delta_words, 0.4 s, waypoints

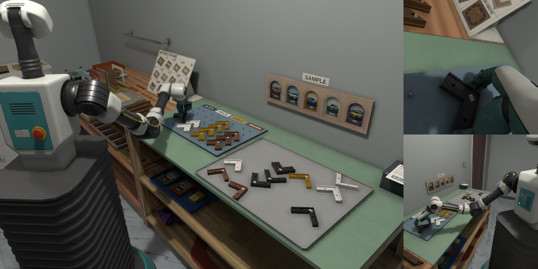R -151 723 1568, -1 100 3, 12 -3 99, 69, tips 16 5 124, 23 89 125, 7 89 125, -10 43 56, -22 42 51. Base. Camera 754, -3 47 88, 100 6 0

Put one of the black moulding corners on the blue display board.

R left 1 down 11 tipaway 0 close 15t502537494i499482499m500482497r500500500l501499501 B500500500
